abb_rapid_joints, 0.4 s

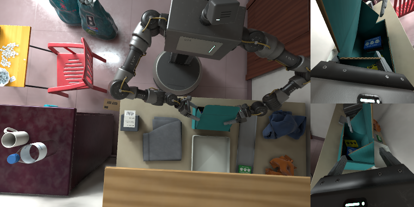R joints 86 22 -117 116 6 -21 -144, 472 95 152, 25 89 -38, 74 8 67, 98. L joints 55 78 -83 117 -9 18 -165, 475 284 128, 43 -83 -37, -74 -8 -67, 76. Torso joints 706. Base. Camera 536 -162 1235, -7 -1 -100, -17 99 0
T_ROB_R: MoveAbsJ [86.2,21.9,-116.6,115.9,5.9,-21.1,-144.3], vmax, fine, tool0;
T_ROB_R: g_MoveTo 97.7;
T_ROB_L: MoveAbsJ [55.2,78.4,-83.0,117.0,-8.7,17.6,-164.6], vmax, fine, tool0;
T_ROB_L: g_MoveTo 75.5;
Set_torso [706.1];
Set_base [0.0,0.0,0.0];

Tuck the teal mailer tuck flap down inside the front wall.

T_ROB_R: MoveAbsJ [103.4,22.3,-115.2,121.7,-8.4,-25.2,-114.3], vmax, fine, tool0;
T_ROB_L: MoveAbsJ [55.2,78.3,-83.2,116.8,-8.9,17.5,-164.4], vmax, fine, tool0;
T_ROB_L: g_MoveTo 69.4;
